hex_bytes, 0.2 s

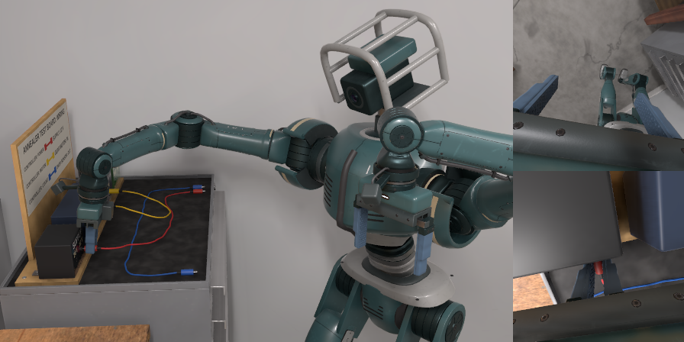R -391 646 1232, -13 99 -1, -5 0 100, 13. L 214 463 854, 0 100 0, -65 0 76, 110. Base. Camera 696, 0 35 94, 100 1 0

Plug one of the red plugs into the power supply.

8627FF80F800800800FEE8008008008008008000007FD803800
